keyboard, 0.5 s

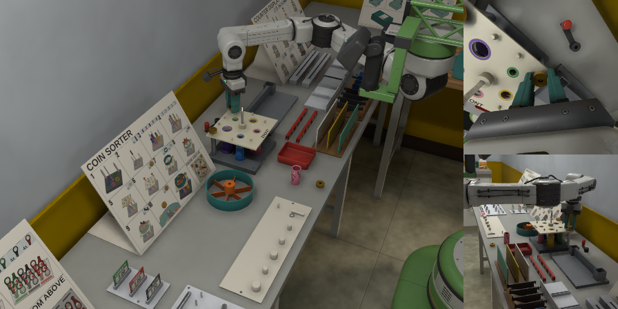R -6 970 1494, 0 100 0, -44 0 90, 27. Base. Camera 1098, -1 62 78, 100 1 0

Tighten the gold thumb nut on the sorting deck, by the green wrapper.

> w1 e60 x9
